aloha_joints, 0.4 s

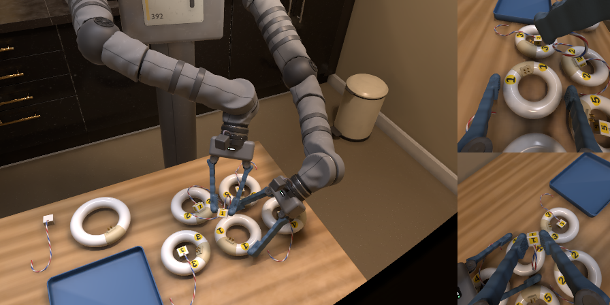R joints 91 -2 -109 68 -150 93 74, 696 28 128, 59 -25 -77, -39 -92 0, 22. L joints 56 17 -46 42 -108 84 -105, 699 80 30, 10 -78 -62, -99 -13 0, 124. Camera 1220 -113 835, -69 19 -70, 23 97 4
[0.986, 0.302, -0.803, 0.725, -1.879, 1.462, -1.826, 1.00, 1.590, -0.042, -1.901, 1.185, -2.627, 1.631, 1.297, 0.18]

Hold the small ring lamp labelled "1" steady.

[0.982, 0.304, -0.802, 0.734, -1.880, 1.457, -1.816, 0.85, 1.590, -0.042, -1.901, 1.185, -2.627, 1.632, 1.296, 0.00]
